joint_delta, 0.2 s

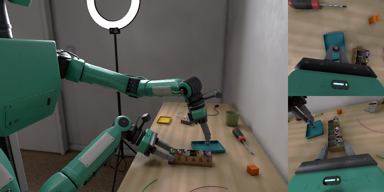R joints 30 0 -60 96 154 78 60, 591 98 28, 89 5 -46, 5 -100 0, 51. L joints 63 32 -61 80 -127 83 38, 727 214 62, 36 -2 -93, -5 -100 1, 21. Torso joints 566. Camera 658 -572 410, -23 94 -23, 97 23 -3

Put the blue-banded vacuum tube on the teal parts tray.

R500500500500499500500499 L495500498499497494500497
